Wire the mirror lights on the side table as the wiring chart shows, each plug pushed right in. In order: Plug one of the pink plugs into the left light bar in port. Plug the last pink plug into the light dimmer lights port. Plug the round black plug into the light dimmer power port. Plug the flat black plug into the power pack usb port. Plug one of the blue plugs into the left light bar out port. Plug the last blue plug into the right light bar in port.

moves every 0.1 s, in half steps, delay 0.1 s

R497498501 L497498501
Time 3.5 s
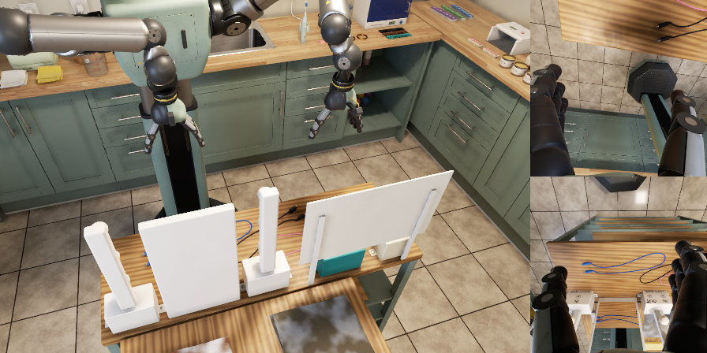C544 R434679466499600500594501535126t500425645i523574647m500574647r477574647e364591450 L552681487500600501407501463126t500576645i523426647m500426647r477426647e540578557

B501500503
B503502510
B505504521
B507506531
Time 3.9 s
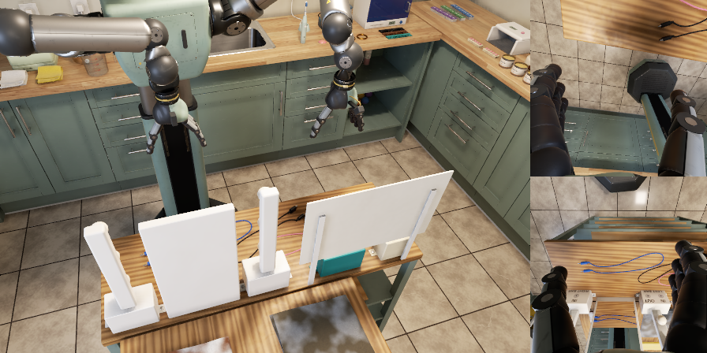C544 R436679466499600500593500537126t500425645i523574647m500574647r477574647e366590449 L554680490501600501408501461126t500576645i523426647m500426647r477426647e540578558

R503500504 B510507541
B512509551
B514510557
B515512564
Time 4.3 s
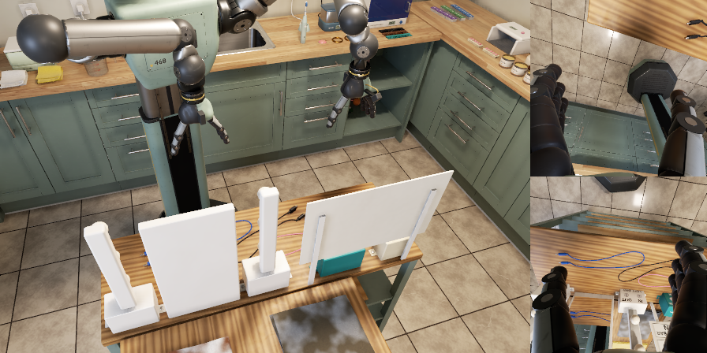C544 R454679468499600500587501549126t500425645i523574647m500574647r477574647e385591442 L568681507500600501414501449126t500576645i523426647m500426647r477426647e545578571

B517513570
L498498503 B517514573
B518515579
B518514579
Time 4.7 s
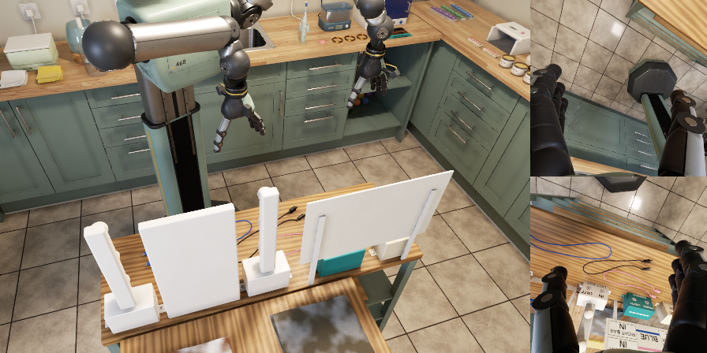C544 R483679475499600500574501567126t500425645i523574647m500574647r477574647e419591436 L585681538500600501427501432126t500576645i523426647m500426647r477426647e549578595

B519514578
B519515578
B518514575
B516513570
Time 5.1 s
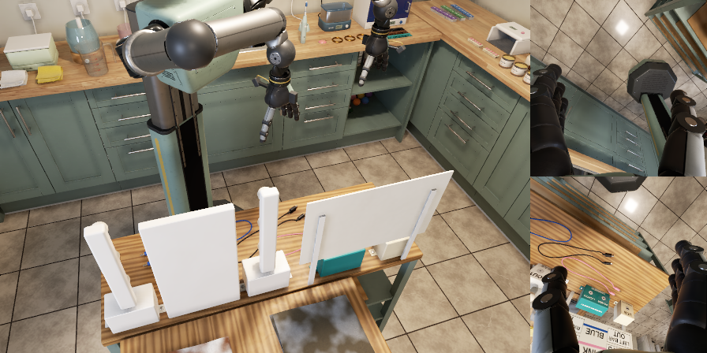C544 R511679491499600500556501583126t500425645i523574647m500574647r477574647e459590437 L596681576500600501445500417126t500576645i523426647m500426647r477426647e547578623

B515512565
B514511560
B512509551
B510507541
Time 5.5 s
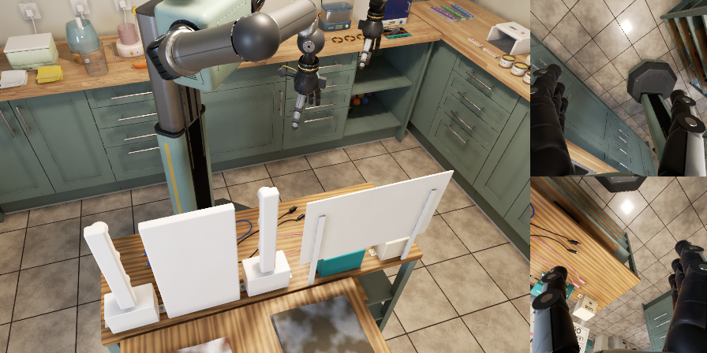C544 R531679508499600499539501592126t500425645i523574647m500574647r477574647e492590446 L598681609500600500462500408126t500576645i523426647m500426647r477426647e540578646

B508505532
B505504523
B503502512
hold
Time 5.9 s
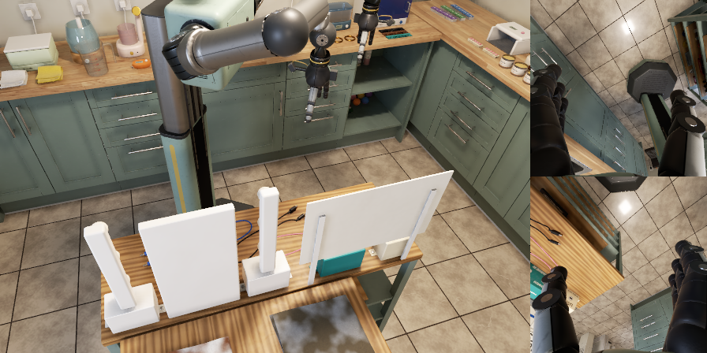C544 R539679516499600499532501595126t500425645i523574647m500574647r477574647e507591452 L597681622500600501470500405126t500576645i523426647m500426647r477426647e535578656

hold
hold
hold
hold
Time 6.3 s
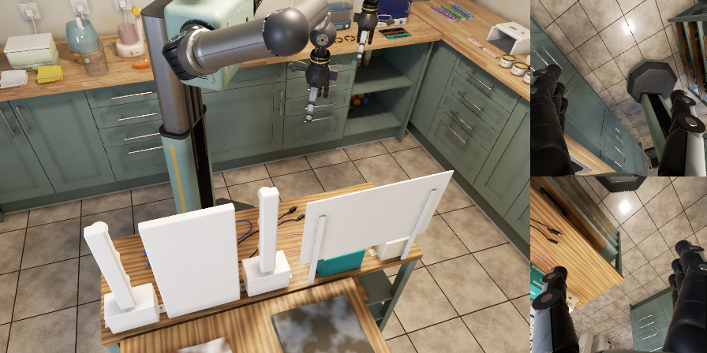C544 R539679517500600499531501595126t500425645i523574647m500574647r477574647e508591453 L596680623500600501470501405126t500576645i523426647m500426647r477426647e535578657

hold
hold
hold
hold
E493500
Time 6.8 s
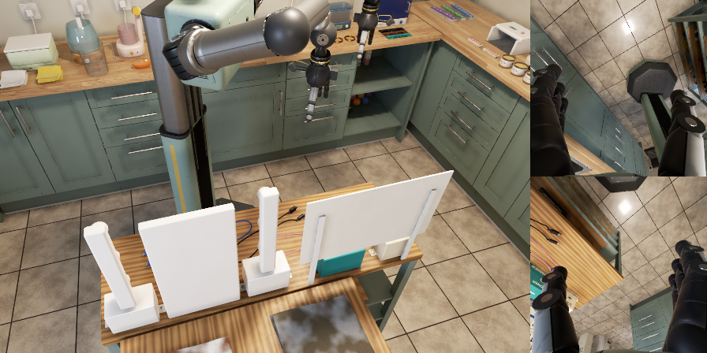C544 R539679517499600499531501595126t500425645i523574647m500574647r477574647e508591453 L597681623500600501470500405126t500576645i523426647m500426647r477426647e535578657

E472501
E441501
E408502
E381502
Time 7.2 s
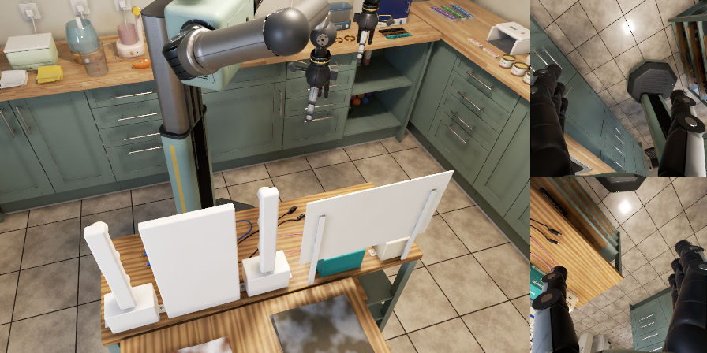C544 R539679517499600499531501595126t500425645i523574647m500574647r477574647e508591453 L597681623500600501470501405126t500576645i523426647m500426647r477426647e535578657

E361502
E354502
E359503
E377502
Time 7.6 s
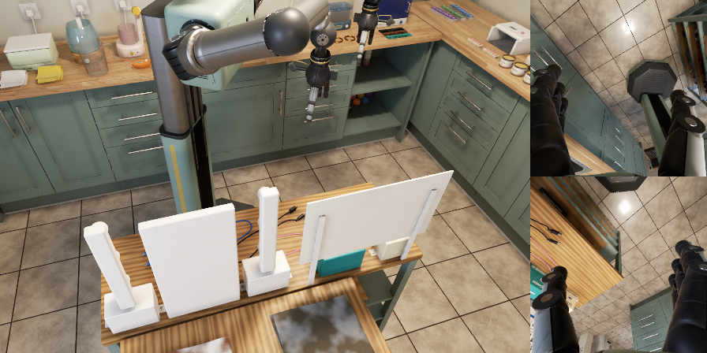C544 R539679517499600499531501595126t500425645i523574647m500574647r477574647e508591453 L597681623500600501470501405126t500576645i523426647m500426647r477426647e535578657

E405502
E440501
hold
hold
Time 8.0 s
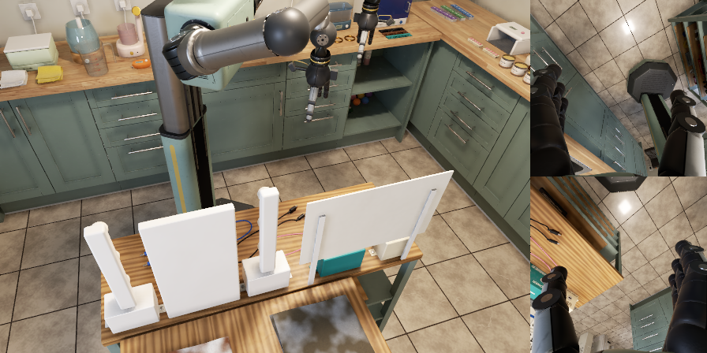C544 R539679517499600499531501595126t500425645i523574647m500574647r477574647e508591453 L597681623500600501470501405126t500576645i523426647m500426647r477426647e535578657

hold
hold
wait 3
Ri500504499r500504499
Ri500512494r500512494
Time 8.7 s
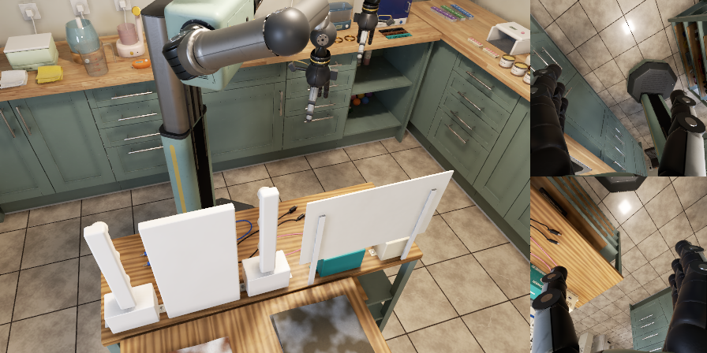C544 R539679517499600499531501595126t500425645i523574647m500574647r477574647e508591453 L597681623500600501470501405126t500576645i523426647m500426647r477426647e535578657

Ri500518490r500518490
Ri500519489r500519489
Ri500514491r500514491
Ri500511492r500511492
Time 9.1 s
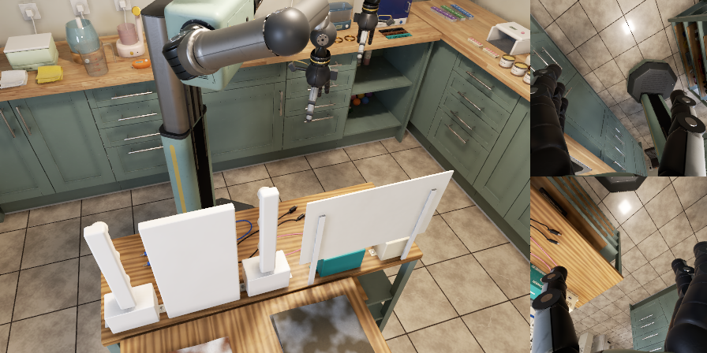C544 R539679517499600499531501595126t500425645i523593637m500574647r477593637e508591453 L597681623500600501470501405126t500576645i523426647m500426647r477426647e535578657

Ri500508493r500508493
hold
R498500498t500501500m500499500
R502512484500496498500t500505500m500496500e492492497
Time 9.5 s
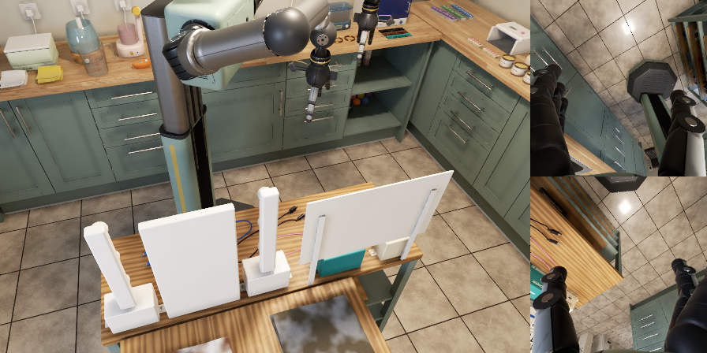C544 R539679517499600499531501595126t500424645i523602630m500574647r477602630e508591453 L597681623500600501470501405126t500576645i523426647m500426647r477426647e535578657

R508528465499494496500t500508500m500492500e481482489
R511542445499490496500t500510500m500490500e478486482
R515552433499486494500t500511500m500490500e481508469
R520560424499484492500t500509500m500490500e483530457
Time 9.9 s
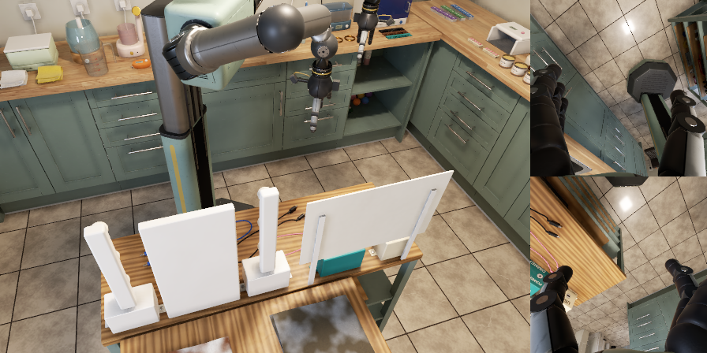C544 R541687508502600498525501597114t500433645i523602629m500564647r477602629e505588451 L597681623500600501470500405126t500576645i523426647m500426647r477426647e535578657

R523566421499482492500t500508500m500489500e486550449
R523568417500480490500t500506499m500489499e480556444
R521568416500478488500t500506499m500489499
R521568418500478488500t500506499m500489498
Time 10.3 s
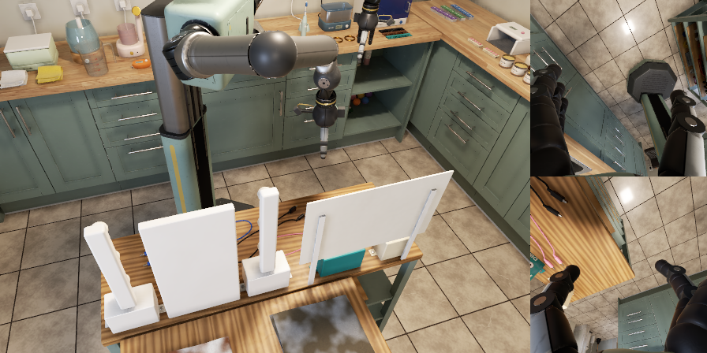C544 R547701491508600499511500599092t500442645i523602629m500552647r477602629e501597440 L597681623500600501470501405126t500576645i523426647m500426647r477426647e535578657

R521568418500478488500t500507500m500494500
R523564421500478488500t500508500m500494497
R523566417500478488500t500509499m500496496e462564456
R523566417502480488500t500509496e458568457
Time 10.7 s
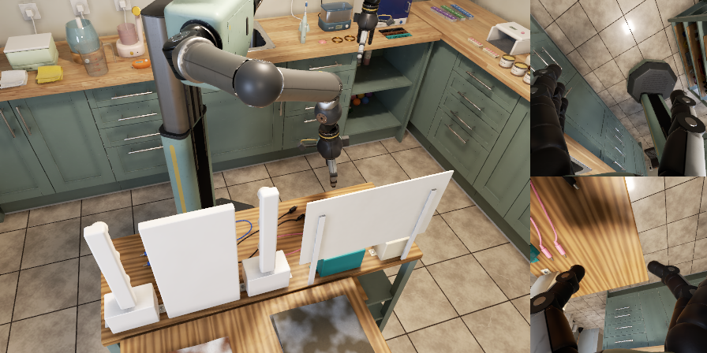C544 R552716473516599501494500600076t500449645i523602629m500542645r477602629e493608429 L596681623500600501470501405126t500576645i523426647m500426647r477426647e535578657

R523568417502482490500t500501500m500496499e463562466
R522562423502482490500t500507501i500498502m500485497r500498502e468558475
R521560428502484490500t500503498i500501500m500500499r500501500e471556479
R518550440501486492500t500508499i500499501m500495499r500499501
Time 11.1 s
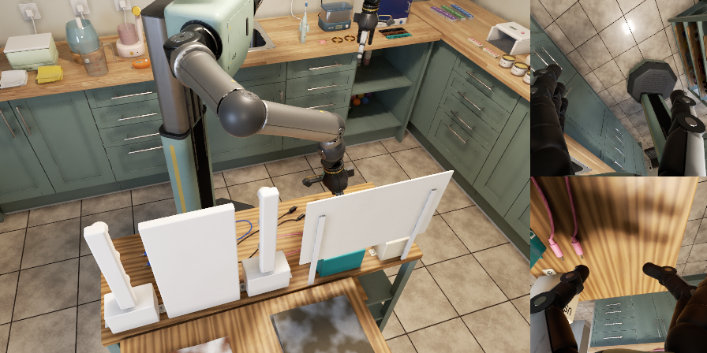C544 R557732455522597505480499598061t500455644i523602629m500533641r477602629e485621422 L596681623500600501470501405126t500576645i523426647m500426647r477426647e535578657

R514538452499490494500t500513498i500495504m500490498r500495504
R507524469499494496500t500499498i500501500m500506501r500501500
R500506490500498498500t500497497m500508501
R498498500
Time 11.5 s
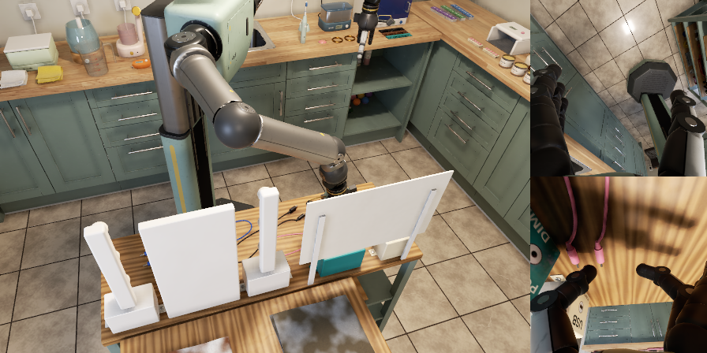C544 R559739446525597507473500596051t500463642i523600631m500532641r477600631e482628420 L597681623500600501470501405126t500576645i523426647m500426647r477426647e535578657

hold
hold
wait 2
R498496502
hold
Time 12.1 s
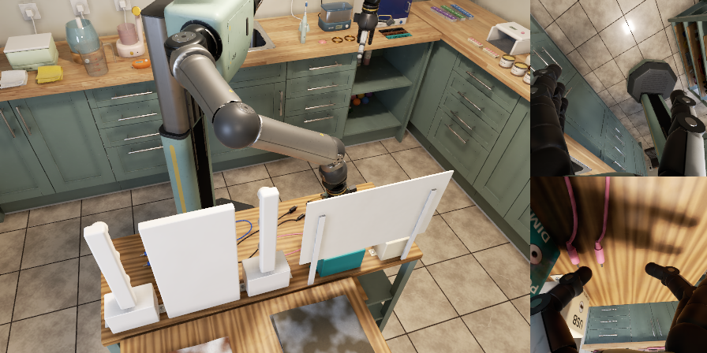C544 R559739447525597507474500596064t500458640i523603629m500540642r477603629e482628420 L597681623500600501470501405126t500576645i523426647m500426647r477426647e535578657

hold
hold
R498508498512506504500
R497518493519510505500
R497522493515508504500
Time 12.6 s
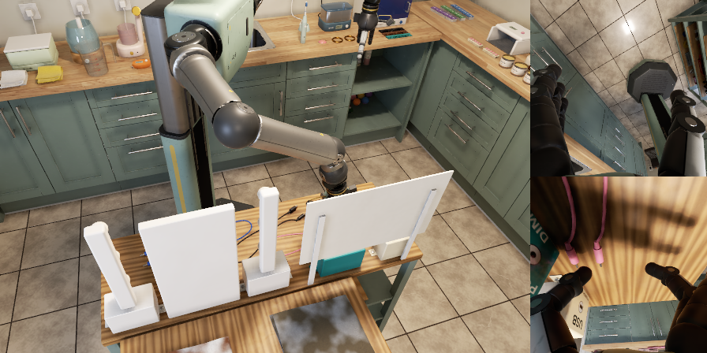C544 R559739447524597510475496597064t500458640i523603629m500540642r477603629e482628420 L596680623500600501470501405126t500576645i523426647m500426647r477426647e535578657

R498520498
R498516502
R498512502
R498504502
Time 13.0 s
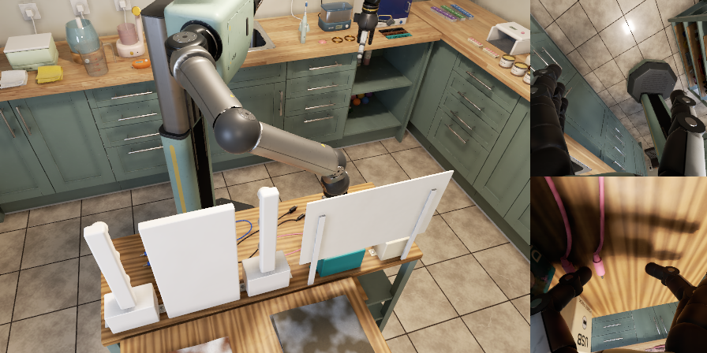C544 R559744446523596516479489597064t500458640i523603629m500540642r477603629e482632420 L597680622500600501470501405126t500576645i523426647m500426647r477426647e535578657

hold
hold
hold
R498502502500498500500t500504495m500497495
R499508504t500507491m500494491
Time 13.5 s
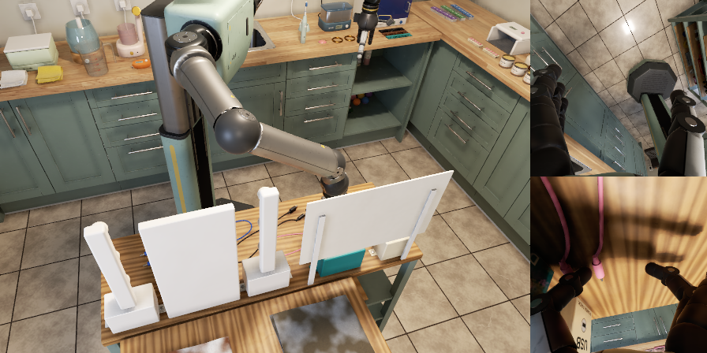C544 R559745446523596515479489597064t500458640i523603629m500540642r477603629e482632420 L596680623500600501470501405126t500576645i523426647m500426647r477426647e535578657

R499510504500494500500t500510490m500491490
R499510504500490498500t500509492m500490493
R497508504500488498500t500507496m500489497
R496504501498490500500m500490499
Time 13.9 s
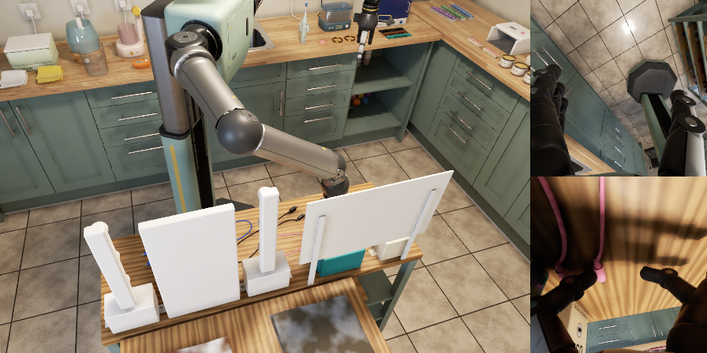C544 R559747447522596516476489596049t500466632i523603629m500532633r477603629e483633421 L597681623500600501470501405126t500576645i523426647m500426647r477426647e535578657

R496502499496490499500t500503500m500494499
R496502499492490497500t500503501m500495500
R496504499490494496500t500504501
R496504499492496497500t500506501m500497500
